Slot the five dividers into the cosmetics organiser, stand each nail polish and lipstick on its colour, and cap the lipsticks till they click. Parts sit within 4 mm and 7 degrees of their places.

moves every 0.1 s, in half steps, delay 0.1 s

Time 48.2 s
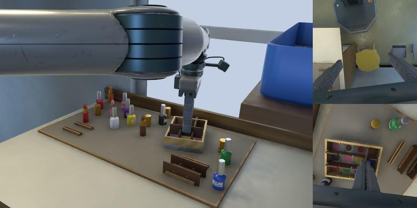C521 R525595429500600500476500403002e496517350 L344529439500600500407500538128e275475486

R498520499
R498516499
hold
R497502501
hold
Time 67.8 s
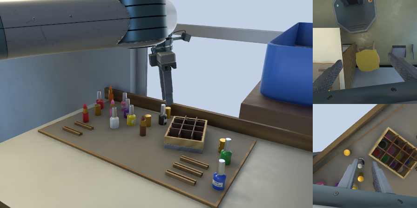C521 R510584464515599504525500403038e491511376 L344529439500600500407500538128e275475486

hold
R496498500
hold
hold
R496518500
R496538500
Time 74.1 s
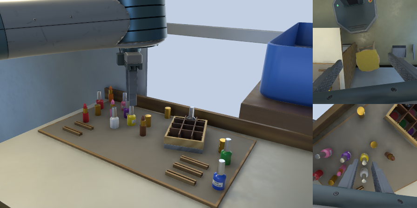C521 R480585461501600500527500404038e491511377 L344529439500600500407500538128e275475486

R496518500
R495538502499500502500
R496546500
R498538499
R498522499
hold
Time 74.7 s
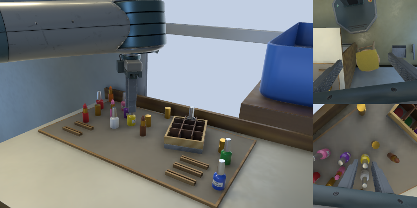C521 R480593462500600500527500404038e491514378 L344529439500600500407500538128e275475486

hold
hold
R498498499500500500462
hold
hold
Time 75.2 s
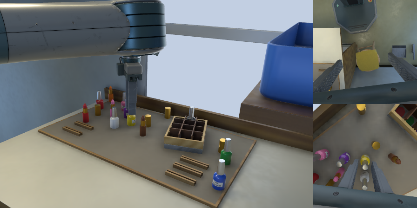C521 R480594462500600500527500404015e491514378 L344529439500600500407500538128e275475486

hold
R499486497
R502466496
R514442489
R535424476
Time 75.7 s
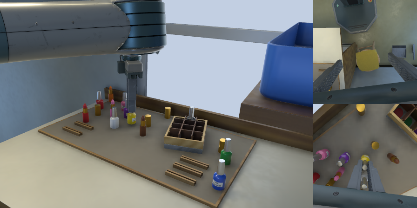C521 R481589461500600500527500404015e491513377 L344530439500600500407500538128e275475486

R559424461e508470462
R580436449
R593456441
R599470437
R601478436
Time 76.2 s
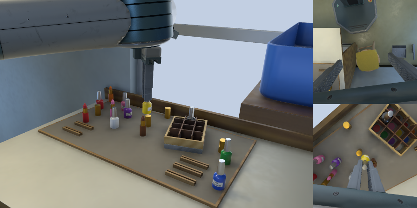C521 R501577449499600500527500404015e494509365 L344529439500600500407500538128e275475486

R601484436
R601492436
R601498436
R587508443e503506473
R565518457e501506478
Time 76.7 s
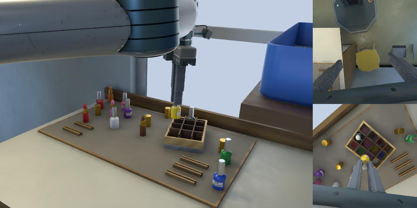C521 R521576437499600500527500404015e495511356 L344529439500600500407500538128e274475486

R538520473
R519514487
R504504495501500498500
hold
hold
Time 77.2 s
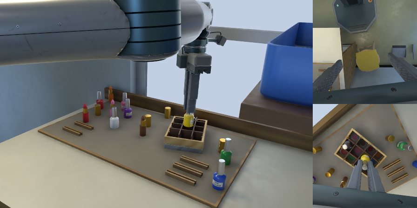C521 R526579434500600500527500404015e496511354 L344530439500600500407500538128e274475486

hold
R498512499
R496528498502500501500
R496542498
R496546498
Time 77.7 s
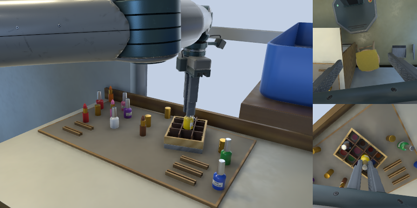C521 R526584434499600501527501404015e496513354 L344529439500600500407500538128e274475486

R498538499
R498528499500500500500
hold
hold
hold
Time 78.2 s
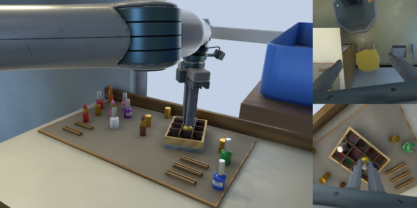C521 R526590434499600501527501404015e496515354 L344529439500600500407500538128e274475486

R496500498
hold
R496500498500500500510
R496500498500500500508
hold
R498496499
R498484499
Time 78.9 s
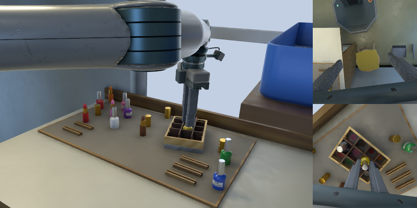C521 R526590434499600501527501404023e496515354 L344529439500600500407500538128e274475486

R498462499
R499440497498492499500
R500426496498480499500
R508434486498460499515
R519454471500440500500
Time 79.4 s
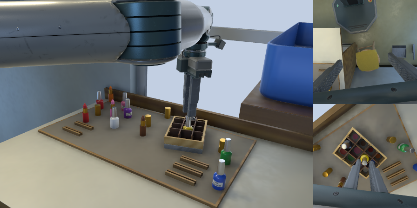C521 R527579433500600500538500407027e496512353 L344529439500600500407500538128e274475486

R528476462500424500500
R529490460500414500500e500496480
R528500462500412500500
R528502462500410500500
R532506459500412500500
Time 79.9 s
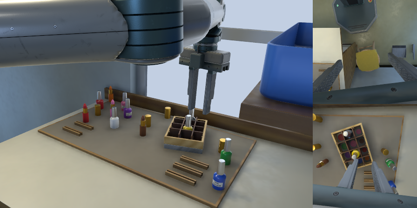C521 R533577425499600500585500447038e496512349 L344529439500600500407500538128e274475486

R536510455500412500500
R537512453501412498500
R537512453501410498500
R533512456501410498500
R532512459500410500500
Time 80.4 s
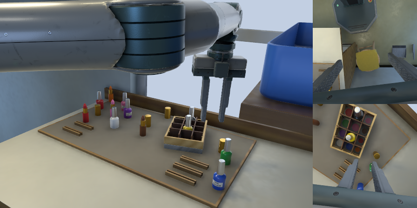C521 R542580415500600500598500519038e496514343 L344529439500600500407500538128e274475486

R528512462500412500500
R526510466500414500500
R525514465501424498500e499500488
R527518464501442498500
R522518470501464498500
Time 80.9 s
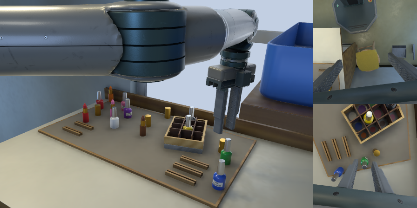C521 R548584408500600500575500566038e496515340 L344530439500600500407500538128e274475486

R513510482500482500500
hold
hold
hold
R496516500
R494536499
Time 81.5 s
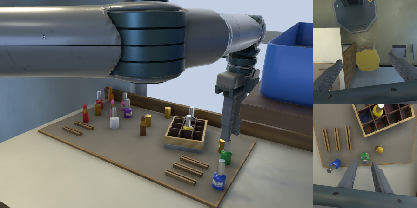C521 R550585406500600500570500572038e496516339 L344529439500600500407500538128e274475486

R494544499
R496538498
R498520499
R498508499
hold
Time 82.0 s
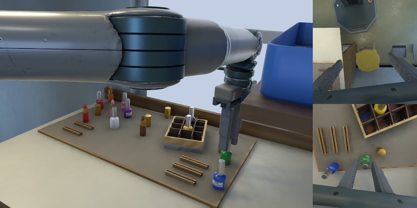C521 R550593406500600500570500572038e496518340 L344529439500600500407500538128e274475486

hold
R496496498500500500462
hold
hold
hold
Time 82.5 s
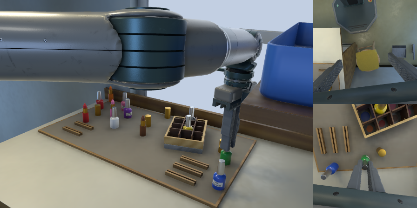C521 R550593406500600500570500572015e496518339 L344529439500600500407500538128e274475486

R498492499
R495472502
R490448508
R475422526
R459408547
R445408569
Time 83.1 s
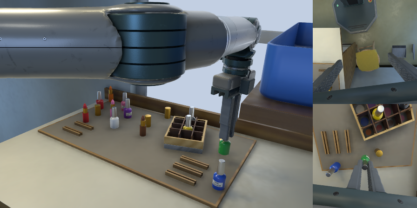C521 R547582410500600501570500572015e496515340 L344529439500600500407500538128e274475486

R434416582
R427428590
R422438594
R421454598e492474571
R420470600e491476579
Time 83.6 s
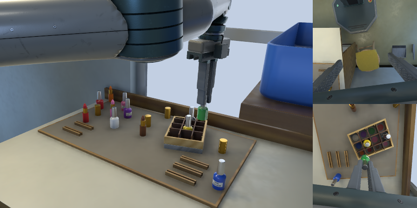C521 R532568429500600500570500572015e495509352 L344529439500600500407500538128e274475486

R425508593e489490568
R436546579
R457568551
R475568526
R490546508
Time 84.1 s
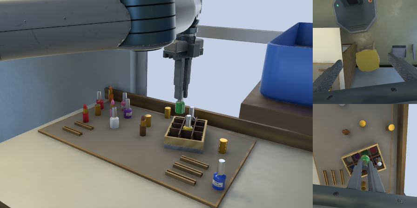C521 R520576445500600499570501572015e494510363 L344530439500600500407500538128e275475486

hold
R496502498
hold
hold
R497512497
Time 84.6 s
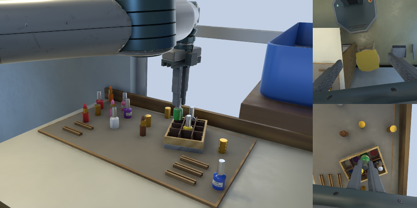C521 R519579445500600500570500572015e494511363 L344529439500600500407500538128e274475486

R497528497498500499500
R497542497
R496546498
R498538499
R496528498
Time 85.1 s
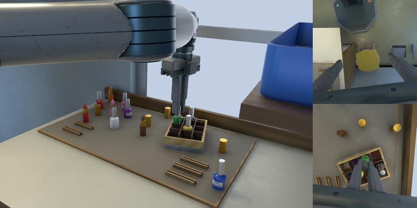C521 R519588445500600499570501572015e494515364 L344529439500600500407500538128e274475486

R498514499
hold
hold
hold
R499500497500500500510
R499500497500500500508
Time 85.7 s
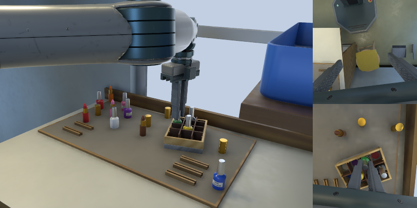C521 R519590445500600499570501572025e494516364 L344529439500600500407500538128e275475486

R498494499
R496472498501500498500
R494448499
R484424502
R469416506501500498515
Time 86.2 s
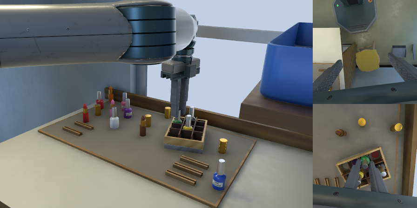C521 R519585445500600500570500572023e494513363 L344529439500600500407500538128e274475486

R433438512e498474505
R402468517500500500500e498484505
R380496523e497492512
R372512526e495496520
R369520527
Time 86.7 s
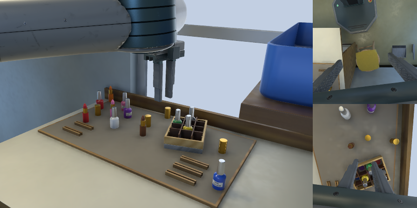C521 R502576448501600500570499572038e494509363 L344529439500600500407500538128e275475486

R369522527
R371526523
R376528523
R395530518
R421526515
